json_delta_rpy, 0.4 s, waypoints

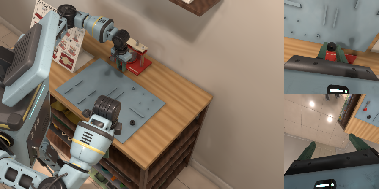R 418 -112 398, 0 1 -100, 0 100 1, 110. L 342 507 153, 1 -1 -100, -84 55 -1, 28. Base. Camera 582 -729 1450, -6 63 -77, 99 15 5

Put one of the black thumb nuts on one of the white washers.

{"left": {"position": {"x": -31.1, "y": 120.7, "z": 37.7}, "rotation": {"roll": 0.1, "pitch": 0.3, "yaw": 24.7}, "grip": 0.18}, "base": {"forward": -0.2, "left": 0.1, "turn_left": 0.0}}
